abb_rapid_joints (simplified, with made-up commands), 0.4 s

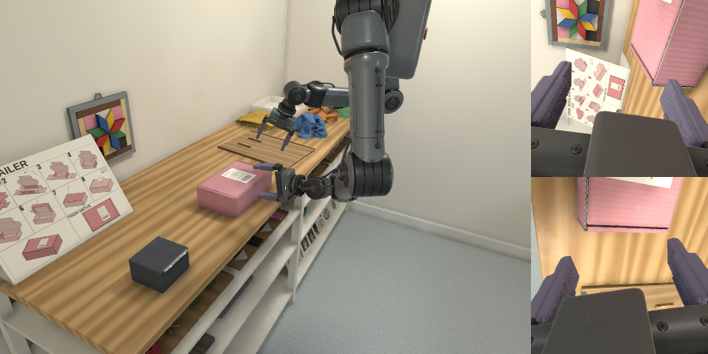R joints -15 17 -26 121 -7 -78 -64, 364 -127 1042, 37 8 -93, 91 20 38, 94. L joints -15 25 -67 89 62 8 -67, 314 104 996, 97 -14 -18, -17 3 -98, 94. Torso joints 771. Base. Camera -69 1106 1586, 30 -83 -47, -93 -36 3
T_ROB_R: MoveAbsJ [-15.4,17.5,-25.9,120.7,-6.7,-77.9,-64.0], v10, fine, tool0;
T_ROB_R: g_MoveTo 94.0;
T_ROB_L: MoveAbsJ [-15.4,24.5,-66.7,89.2,61.6,8.4,-67.1], v10, fine, tool0;
T_ROB_L: g_MoveTo 94.0;
Set_torso [770.7];
Set_base [0.0,0.0,0.0];

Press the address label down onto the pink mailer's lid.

Stop;
